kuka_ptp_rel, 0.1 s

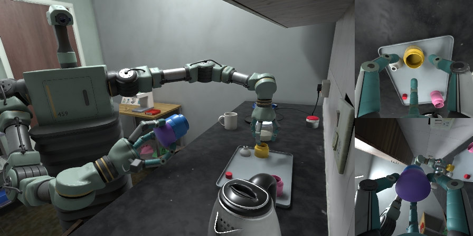R joints 45 -11 -42 70 -81 69 -77, 435 285 267, -30 92 24, -35 13 -93, 63, tips 0 -41 146, 34 18 146, -34 18 146. L joints 54 96 -71 64 -106 90 4, 257 759 90, 1 1 -100, 45 89 1, 72, tips 0 44 147, 38 -22 147, -38 -22 147. Torso joints 392. Base. Camera 916 201 469, -92 24 -31, 28 96 -8

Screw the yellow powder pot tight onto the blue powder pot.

R: GRIP(48.1)
L: PTP_REL {A1 -0.08, A2 -0.11, A3 -0.27, A4 -0.15, A5 0.30, A6 -0.38, A7 0.04}
L: GRIP(71.6)
